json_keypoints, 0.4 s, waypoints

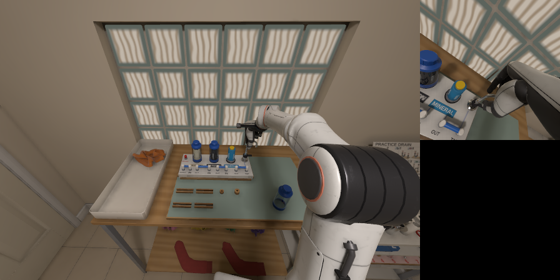R 739 87 182, 6 0 -100, 98 17 6, 12, tips 21 42 176, 22 90 178, 9 62 105, -14 57 93, -31 56 82. Base. Camera 28 174 697, 80 16 -58, 19 -98 0
{"arm": {"points": [732.1, 87.7, 301.6, 723.6, 84.6, 180.8, 755.2, 90.0, 182.7], "thumb": [21.3, 42.5, 176.4], "index": [21.7, 89.6, 177.5], "middle": [9.3, 62.0, 104.9], "ring": [-13.9, 57.2, 93.0], "little": [-31.0, 56.0, 81.7]}, "base": [0.0, 0.0, 0.000]}

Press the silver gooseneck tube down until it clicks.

{"arm": {"points": [726.5, 78.0, 294.5, 707.5, 74.5, 174.3, 747.5, 81.3, 174.7], "thumb": [21.3, 36.9, 176.4], "index": [21.5, 95.7, 177.5], "middle": [9.2, 61.7, 105.0], "ring": [-13.9, 57.2, 93.5], "little": [-29.8, 55.9, 84.2]}, "base": [0.6, 0.6, 0.000]}
